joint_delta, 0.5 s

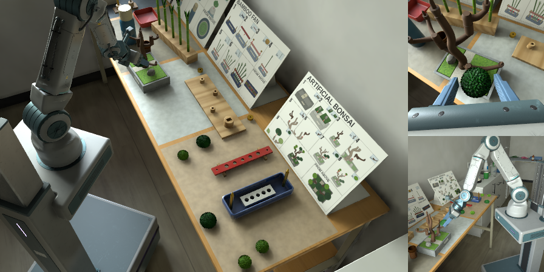R joints 25 28 26 131 40 -23 -39, 573 -42 156, 64 -12 -76, -18 -98 1, 67. Torso joints 514. Base. Camera -539 -732 1214, 60 21 -77, 34 -94 1

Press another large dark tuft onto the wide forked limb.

R518425489538517539505500 B500500500
